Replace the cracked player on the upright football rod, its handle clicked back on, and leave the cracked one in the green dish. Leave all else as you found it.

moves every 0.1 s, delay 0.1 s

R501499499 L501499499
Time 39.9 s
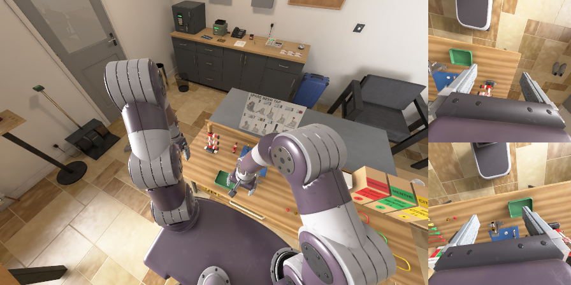C553 R530675312500600500411500545094e540555284 L456659348500600499411500545094e464541313

B501502504
B505507514
B509515527
R498500501 L498500501 B513523540
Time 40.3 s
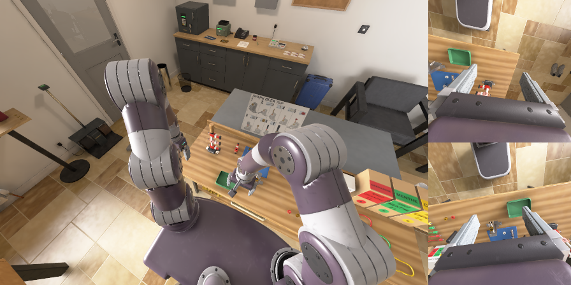C553 R530675313500600501411499545094e538555286 L456658349500600500411500545094e463541315

B517529552
B520534562
B521538569
B522541572
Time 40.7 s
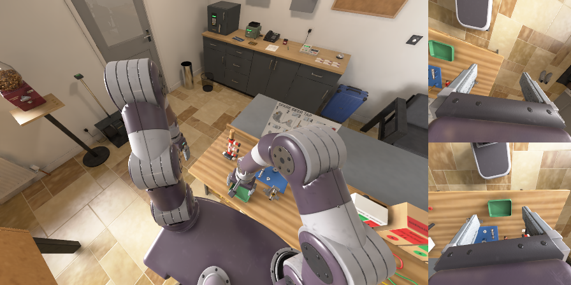C553 R530675312500600500411500545094e539555283 L456659348500600499411500545094e464541313

B523542574
B522541573
B521539570
B519535563
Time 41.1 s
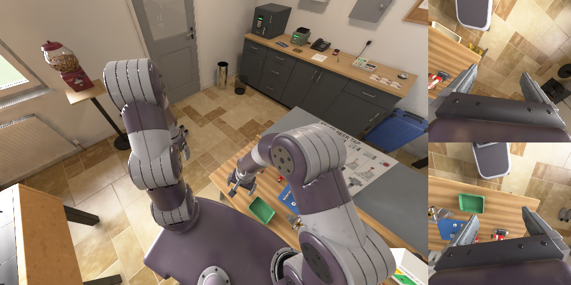C553 R530675312500600500411500545094e540555283 L456659348500600499411500545094e464541312

B517530554
B514524543
B510517531
B506509517
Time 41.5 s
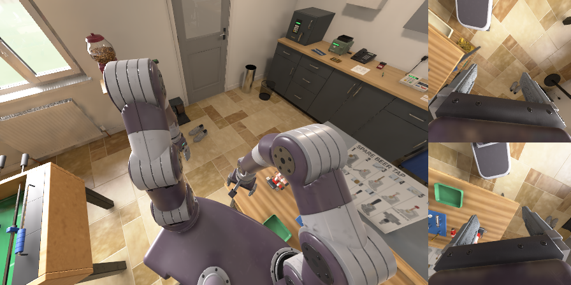C553 R531675311500600500411500545094e541555282 L457659347500600499411501545094e466541311

hold
hold
hold
hold
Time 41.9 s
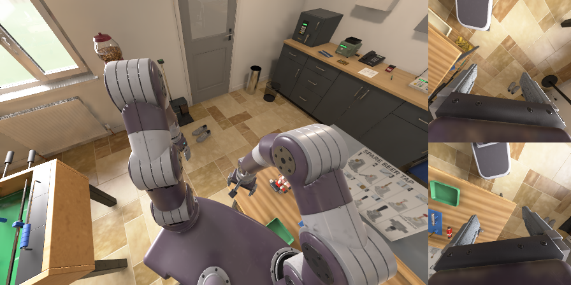C553 R530675312500600500411500545094e539555284 L456658348500600500411500545094e464541313

hold
R513501501502496499460 L513500499501503499470
R530502500505491498460 L531499497502506499500
R546502500507486498466 L545497495503508499500
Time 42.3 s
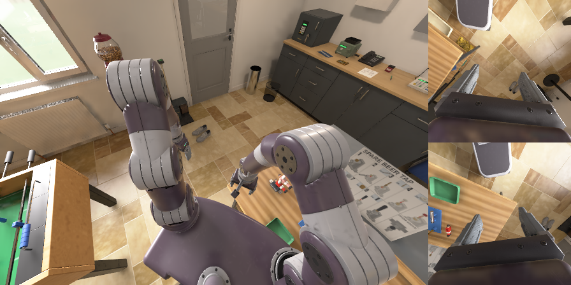C553 R537676312501600503408500539054e544554283 L463659348501600501413500549064e469541312

R557503500509482497500 L554496494503510498500
R561504501511481497500 L556496494503511497500
R559503502511481498500 L555497494503511497500
R558502503510480498500 L554497495503510496500
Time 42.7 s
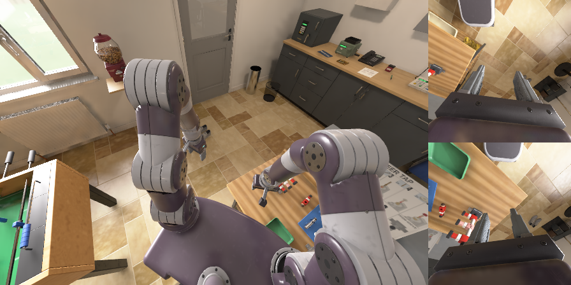C553 R560678313501598518401499512046e558555282 L485658347503600505421499561064e477539310

R558502503511480499500 L555497495503510496500
R558502503511481500500 L555497495503511496500
R559502503511481500500 L556497495503511496500
R559502503511481501500 L557497495503511496500
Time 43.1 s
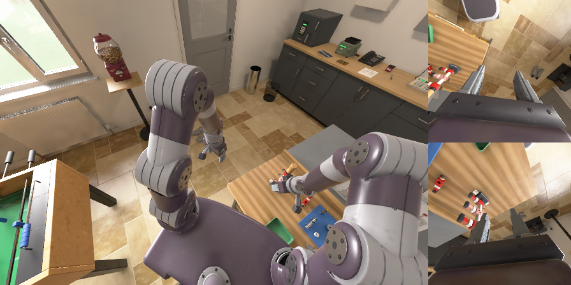C553 R586679315493594533402499483046e581558280 L508657345508599509431499573064e487540307

R558502502511481502500 L556497494502511496500
R553502501510483502500 L556496494502511495500
R545502500509485502500 L555497494502511495500
R533501500506489502500 L554497494502511495500
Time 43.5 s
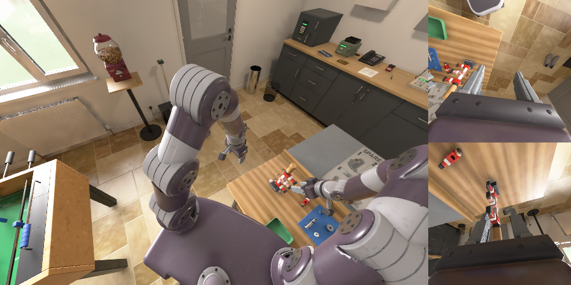C553 R608681315480588542410500457046e602565276 L532656344514598510444499583064e496543307

R521500499503493501500 L554497494502510495500
R509499500502496500500 L554497494502510495500
L554498495501511495500
R499499500 L554498495501511495500
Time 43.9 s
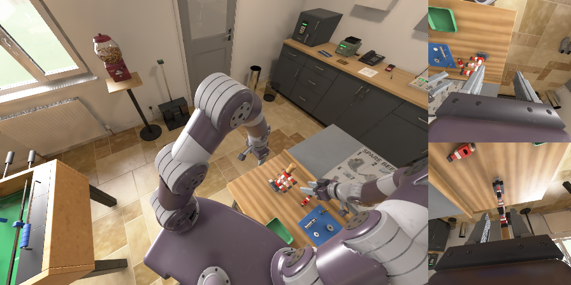C553 R614681315475586544413500450046e607567274 L556656342521597510457500590064e507547307

L554498495502511495500
L555499494502511495500
R498499499 L554500494501511495500
L551501495501510495500
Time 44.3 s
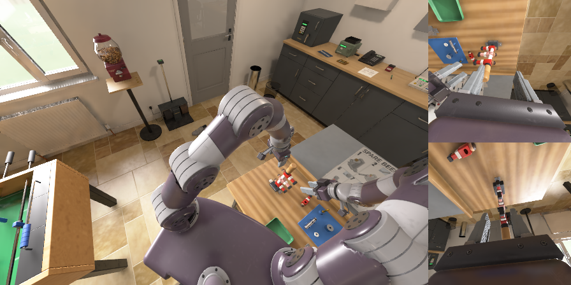C553 R614681315476587544413500451046e607567274 L580656340528596508472500596064e518555307

L546503496501509495500
L535504497500508496500
L522505497500505497500
L510503499
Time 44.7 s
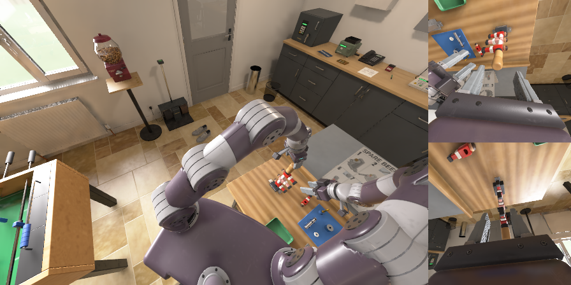C553 R614681315476587544413500451046e607567274 L595658339533594505483500599064e526563308

L502500499
hold
hold
L499499500500501500500
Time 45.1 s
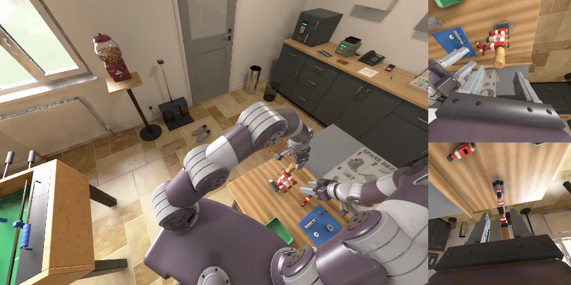C553 R614681315475587544413500451046e607567274 L596658339534594505483500599064e527564308

L499499500
hold
R498498499
R497498499
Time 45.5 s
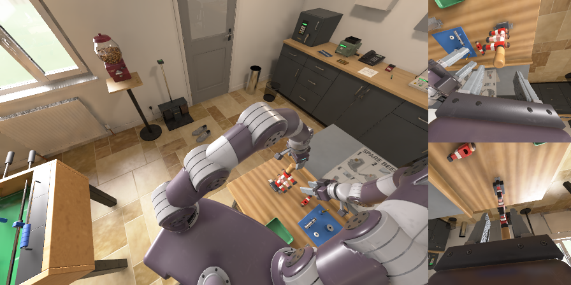C553 R614681315475587544413500451046e607567274 L596658339534594505484500599064e526564308

hold
hold
hold
L500512498500500500490
L502526496
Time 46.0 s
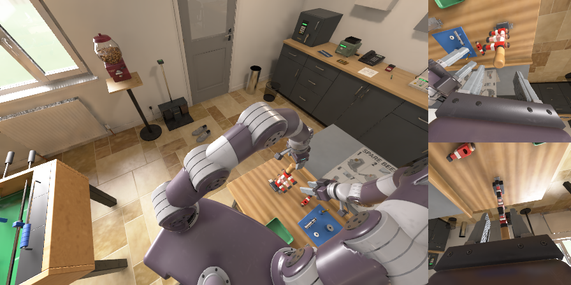C553 R614681315475587544413500451046e607567274 L597659339534594505484500599064e527565309

L505535497501499499500
L509538499
L511537501
L510534502
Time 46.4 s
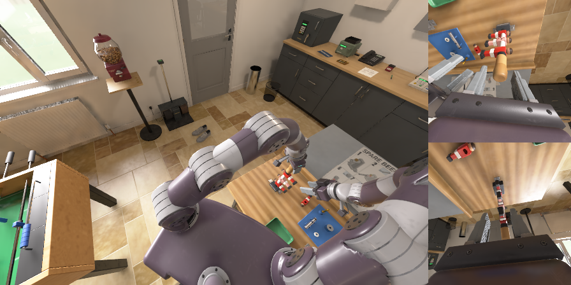C553 R614681315476587544413500451046e607567274 L600675338534594506483500599054e534577310

L508525501
L505516500
L502508500
L500503500500500500460
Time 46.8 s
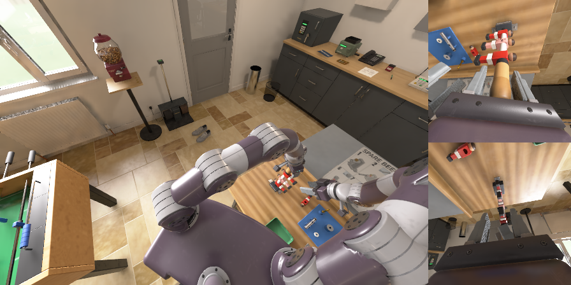C553 R614681315475587544413500451046e607567274 L603685339534594506483500599054e537584311

L499500500500500500460
L499500500500500500460
L499500498500500500490
L499500498500500500490
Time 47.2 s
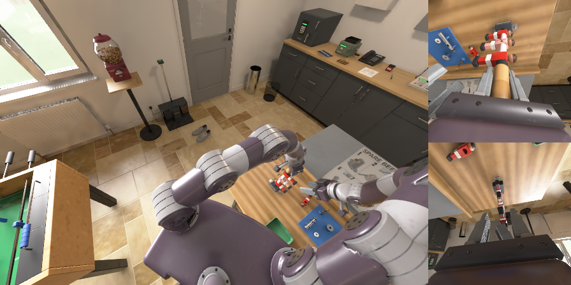C553 R614681315476587544413500451046e607567274 L604686339533594506483500599031e538585311

L499500498500500500490
R499499499
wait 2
L499493498
L499486498
L499480499
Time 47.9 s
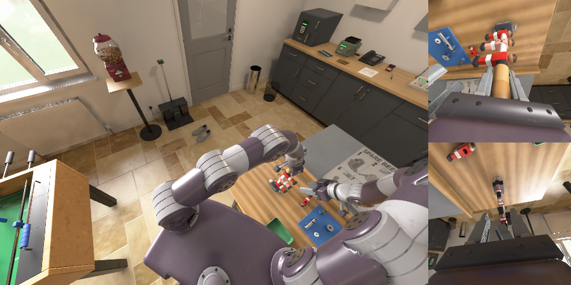C553 R614681315475587544413500451046e607567273 L604685339533594506483500599031e537583310

L497484499
L497491499
L498496499
hold
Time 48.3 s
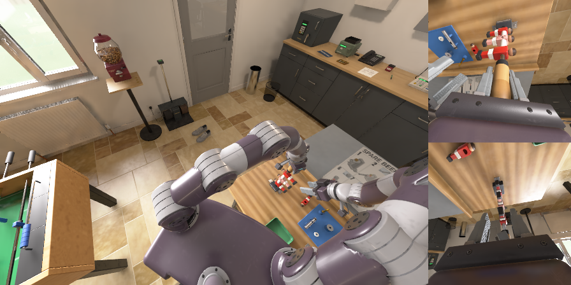C553 R614681315475587544413500451046e607567274 L604680339534594506483500599031e536581311

hold
hold
hold
L498498499
L497498499
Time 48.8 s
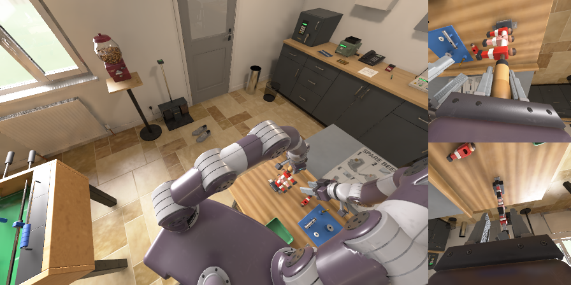C553 R614681315475587544413500451046e607567274 L603679339533594506483500599031e536580310

hold
hold
L498486498
L497474499
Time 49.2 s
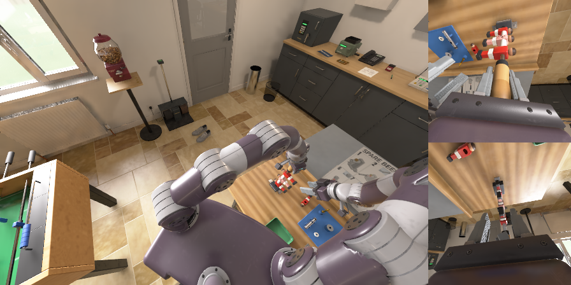C553 R614681315475587544413500451046e606567274 L603677339534594506483500599031e535579310

L496471500
R497499501 L493476504
R492500511 L485482516
R485501522 L474487528
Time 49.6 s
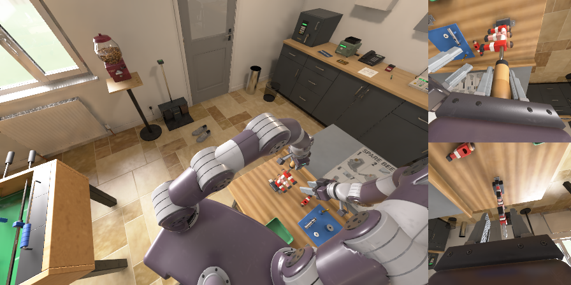C553 R612681318475586544413500451046e606567276 L600667342534594506483500599031e531572311

R479502531 L467491536
R476505533 L464493539
R481513527 L464494539
R487520518 L464496538
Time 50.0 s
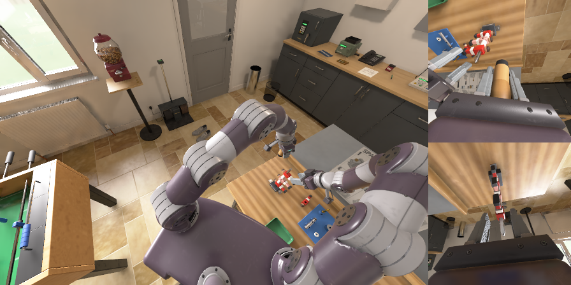C553 R605685330475587543413500450046e601571285 L586664358534594505483500599031e523568319

R493519510 L465496537
R496514505 L465496538501500500500
R497507503 L464497538
R497503502500500500460 L463498539
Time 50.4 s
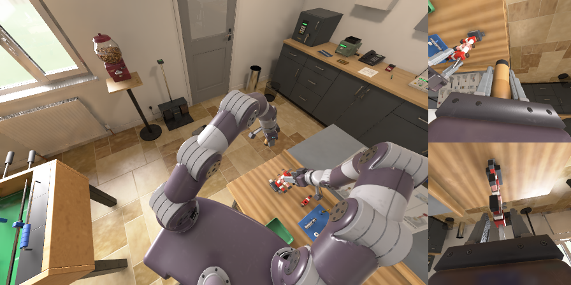C553 R602691334475586544413500451046e600577289 L571663375534594506484500599031e514568328

R498501500500501500460 L463497539
R499500499500501500468 L464497538
R498500498 L466498536
L469498533
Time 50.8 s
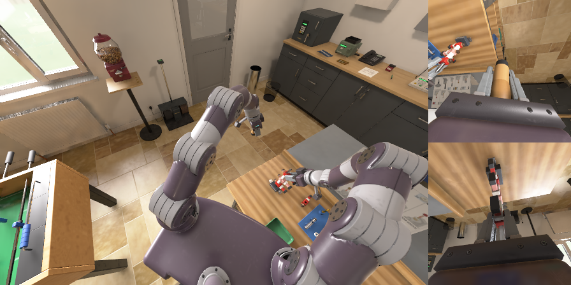C553 R602692334475586544413500451022e600577289 L556662391534594505483500599031e506571337

L476497525
L484497516
L491498507
hold
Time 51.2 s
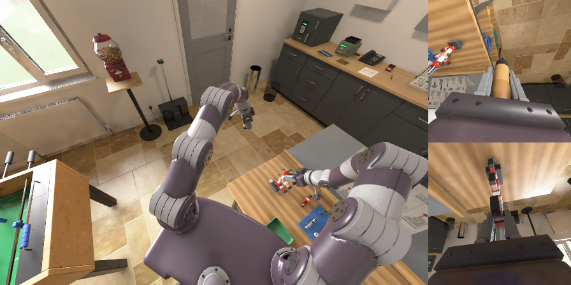C553 R602692334476586544413500452022e600577289 L548662400534594506483500599031e502574341

hold
hold
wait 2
L500499499
hold
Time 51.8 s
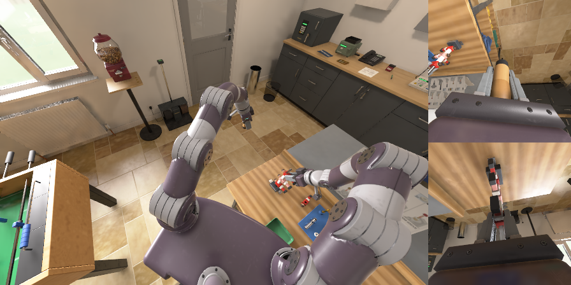C553 R602692334476586544413500452022e600577289 L548662400534594506483500599031e502574341

hold
hold
R498486499
R498472499
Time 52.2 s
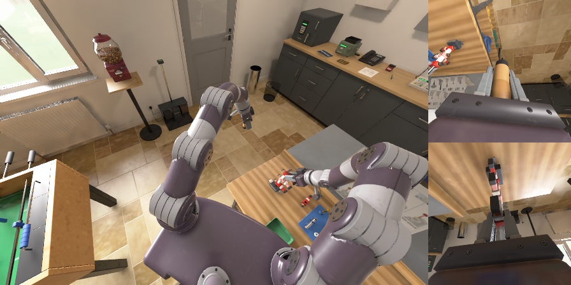C553 R602690334475587544413500451022e600575288 L549662400534594506483500599031e502574340

R498461498 L498499498
R498455498
R497455498
R497460496
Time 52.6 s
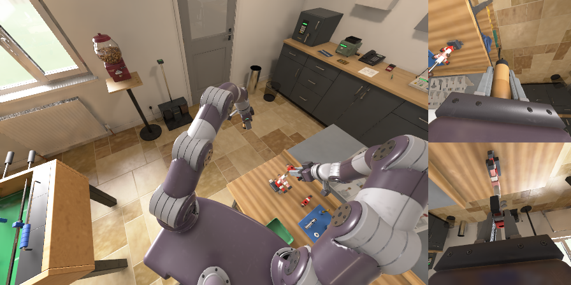C553 R602672333476587544413500451022e594561282 L549662399534594506483500599031e502574340

R495473490
R493490483500499500500
R492512479
R491530477
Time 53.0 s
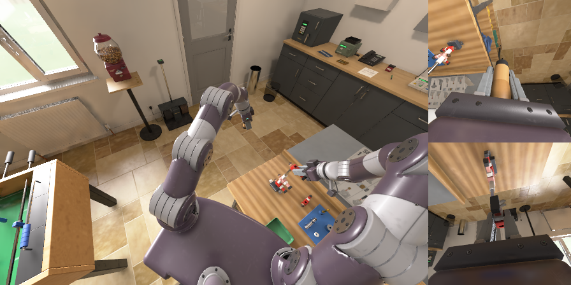C553 R600667328475587544413500451022e593556278 L549662400534594506483500599031e503574341

R491540477
R492544479
R492546482
R493546485
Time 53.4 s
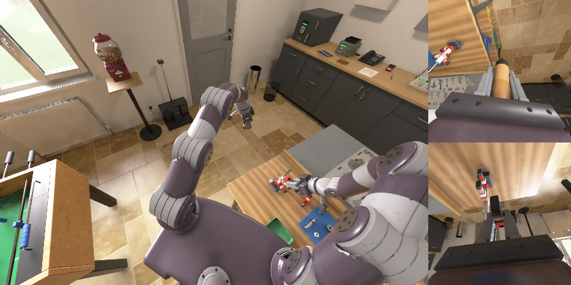C553 R596687319475586543413499450022e599570282 L549662400534594506483500599031e502574341

R495547487
R495548488
R496548490
R497548491
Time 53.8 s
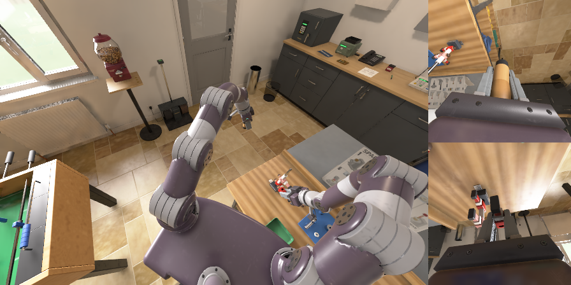C553 R594708314474587543413499450022e605589285 L549662400534594506483500599031e502574341

R497548493
R497547495
R499541497
R499533498
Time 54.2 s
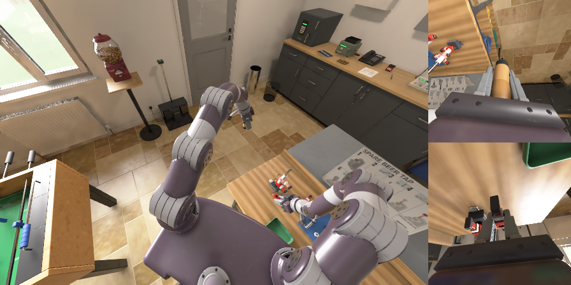C553 R593729312474587543413499450022e607610286 L549662400534594506483500599031e502574341

R500522499
R500513499
R499506499
hold
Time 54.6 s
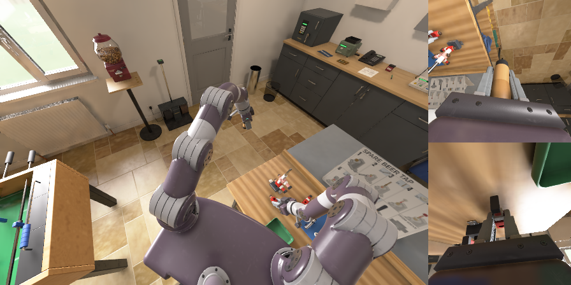C553 R593736312475587543413500451022e607617286 L549662400534594506483500599031e502574341

hold
hold
R500499500500500500524
R500498500
hold
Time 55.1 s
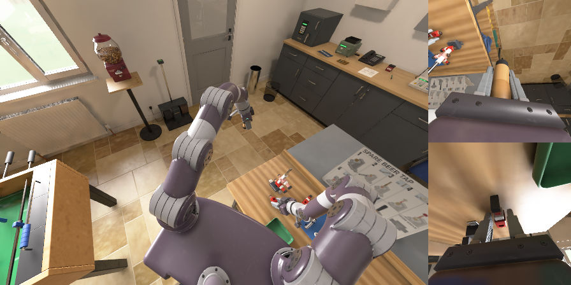C553 R593736312475587543413500451046e607617286 L549662400534594506483500599031e502574341

R499496498
R502487493
R506476488501500500500
R509465485
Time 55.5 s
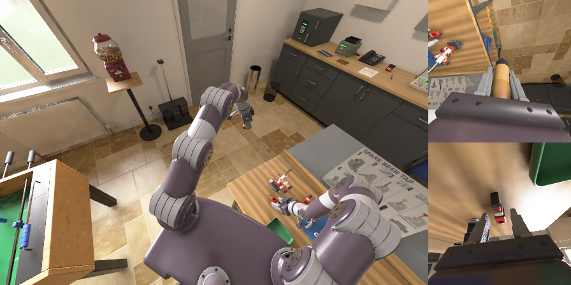C553 R595731309475587544413500451046e609612283 L549662400534594506483500599031e502574341

R510456487502500501500
R509451495504500502500
R508449504504500503500
R507449514504500503500
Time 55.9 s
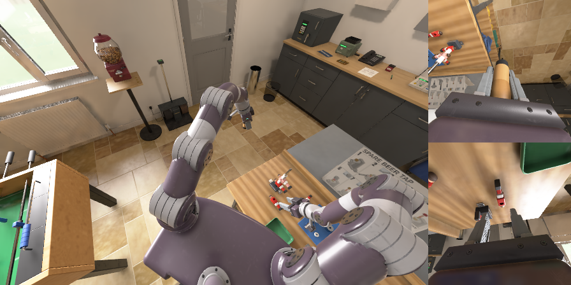C553 R599711307474584547413500451046e612593277 L549662400534594506483500599031e502574341

R506451522504500503500
R506457530504500503500
R506465537505499503500
R504480543505499503500
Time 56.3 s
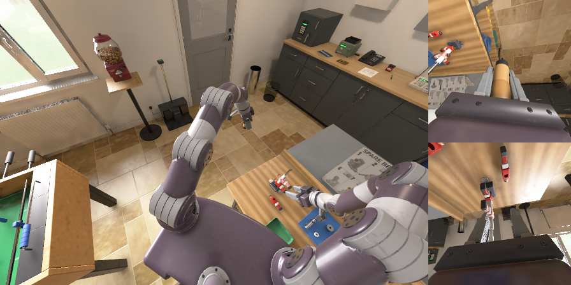C553 R603692320471580552413500451046e608579279 L549662400534594506483500599031e502574341

R501497544504500503500
R496512537503500502500
R493520526
R492519516502501500500
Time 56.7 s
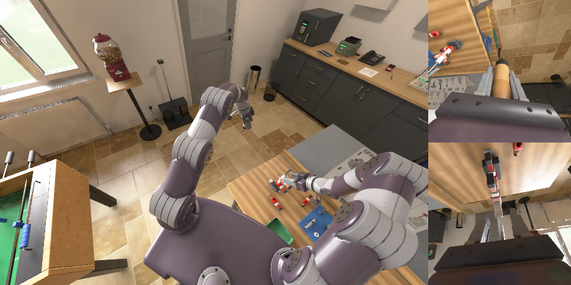C553 R602696335468577555413499450046e605586287 L549662400534594506483500599031e502574341

R493513510
R496507505
R497503501500500500460
R499501500500500500460
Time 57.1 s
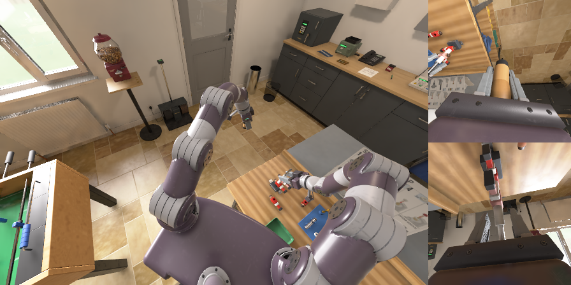C553 R600700339468576556413500451032e604590290 L549662400534594506483500599031e502574341

R500501500500500500468
R499501499
hold
hold
R499485499
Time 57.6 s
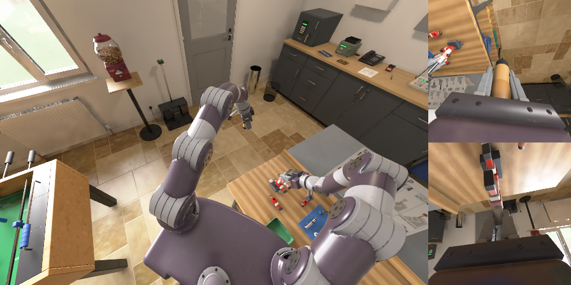C553 R600700339468576556413500451018e605590290 L549662400534594506483500599031e502574341

R499469499
R499457499
R498451499
R498449499
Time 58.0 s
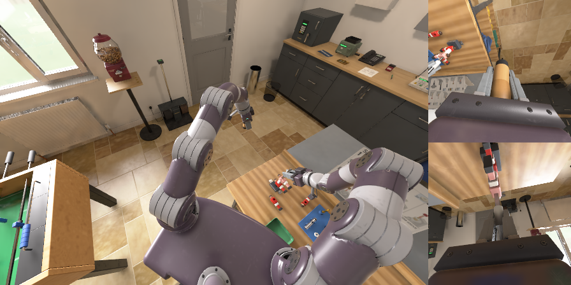C553 R600686339469577556413500451018e600575286 L549662400534594506483500599031e502574341

R499451499
R501460501
R503471505
R512491512
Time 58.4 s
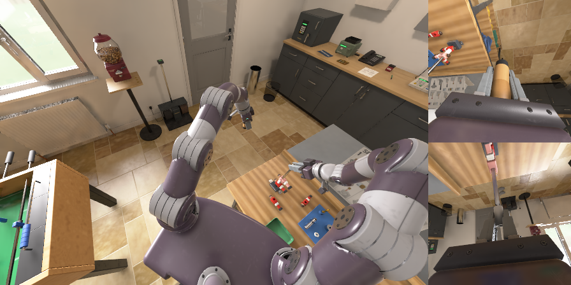C553 R601668340469577556413500451018e596563281 L549662400534594506483500599031e502574341

R521510519
R526528517
R528540510
R525546501
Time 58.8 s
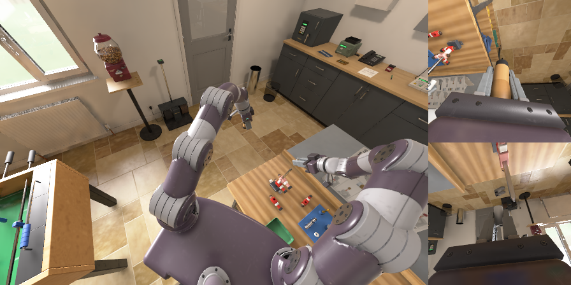C553 R610674346467577555413499450018e604575286 L549662400534594506483500599031e502574341

R521548493
R517549488
R514550485
R512551483
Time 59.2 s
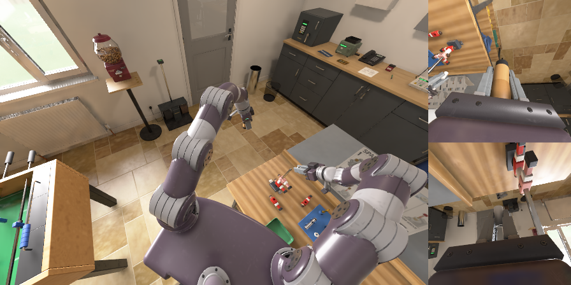C553 R619696344467576556413499450018e612595287 L549662400534594506483500599031e502574341

R510551482
R507551483
R505551486
R503547490
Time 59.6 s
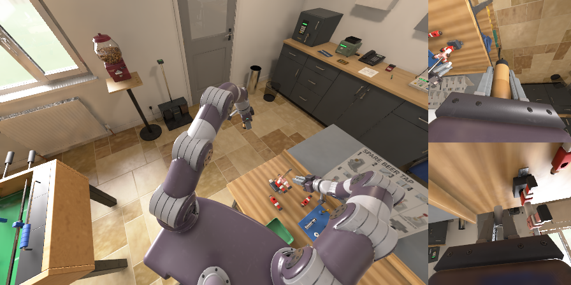C553 R623718337467576556413499450018e617615284 L549662400534594506483500599031e502574341

R500540494
R499529496
R499517498
R498507499
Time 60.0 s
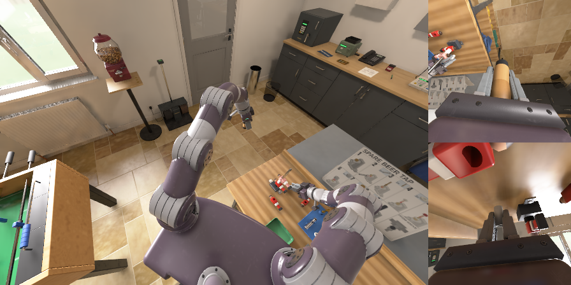C553 R623734335468576556413499451018e616629282 L549662400534594506483500599031e502574341

R498502499
hold
hold
R499498499500500500528
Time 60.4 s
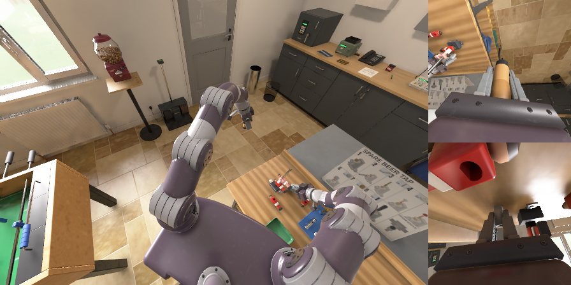C553 R623735335468577556413500451018e616630282 L549662400534594506483500599031e502574341

hold
R499498499
R500496498
R503488492
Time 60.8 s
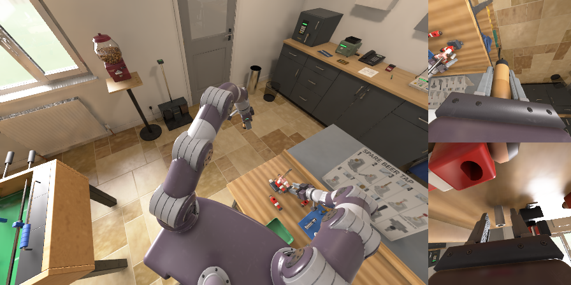C553 R623735335468577556413500451046e616629282 L549662400534594506483500599031e502574341

R507479485
R511470478499500499500
R511463474498500499500
R507457474497499498500
